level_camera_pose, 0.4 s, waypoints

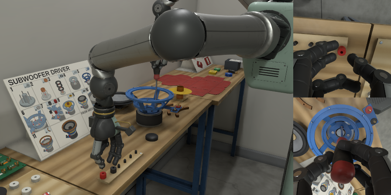R 54 263 1217, -4 100 -5, 59 -2 -81, 26, tips 0 -22 145, 23 2 141, 0 22 145, -23 4 144. L -108 458 749, 1 100 -1, -48 0 -88, 18, tips 0 18 145, 23 -15 147, 0 -17 146, -23 20 108. Base. Camera 1380, 1 32 95, 100 -3 0
R513566554496600495559498419026t500500500i500500500m500500500r500500500 L473615437501600499452500412018t500500500i500500500m500500500r500500500 B500500500

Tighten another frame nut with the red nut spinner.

R513565554501600493600499497011t500509497i500501500m500490497r500497499
